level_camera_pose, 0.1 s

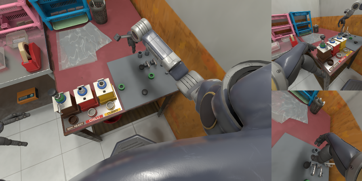R -20 588 564, 1 100 0, -27 0 96, 43, tips 15 18 125, 23 76 126, 7 75 125, -10 40 66, -21 39 60. L -463 572 95, 55 79 26, 8 26 -96, 96, tips 15 12 123, 21 -106 124, 4 -106 125, -13 -107 122, -28 -104 102. Base. Head -22 64. Camera 763, 0 90 44, 100 0 0
R495647391501600500473500596043t500500500i500500500m500500500r500500500l500500500 L384643274555579526508526404096t500500500i500500500m500500500r500500500l500500500 B500500500 E500500

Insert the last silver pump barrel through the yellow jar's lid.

R505648401500600500478500598042i500499500
